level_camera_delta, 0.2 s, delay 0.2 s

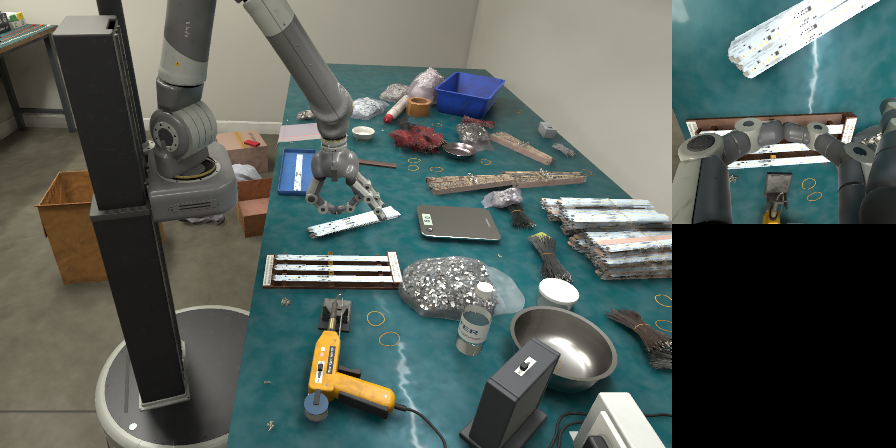R 31 613 1014, 9 100 1, 100 -9 -2, 0, tips 0 -12 158, 30 111 168, 0 8 160, -30 111 168. Base. Camera 727, 2 54 84, 100 -5 0

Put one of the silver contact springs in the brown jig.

R500548445499494500500t500501499i500500500m500497499r500500500 B500500500
